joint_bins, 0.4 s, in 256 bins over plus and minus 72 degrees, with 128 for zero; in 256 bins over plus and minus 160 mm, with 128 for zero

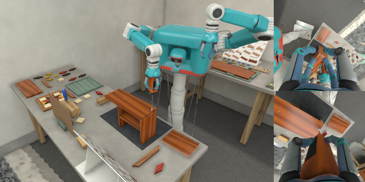R joints 107 20 -92 62 115 -82 0, 507 -3 398, 0 0 -100, 51 86 0, 35, tips 0 -25 122, 26 0 122, 0 23 122, -22 0 122. L joints 113 71 -74 103 -57 104 125, 384 242 587, 1 0 -100, 44 90 0, 29, tips 0 21 123, 22 0 123, 0 -21 123, -22 0 123. Torso joints 637. Base. Camera 1391 413 967, -73 -43 -52, -50 87 -2

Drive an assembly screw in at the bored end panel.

126 127 128 128 127 130 128 40 128 128 128 128 127 129 128 128 128 128 128 128 128 128 128 128 128 128 128 59 128 128 128 128 128 128 128 128 128 128 128 128 128 128 128 128
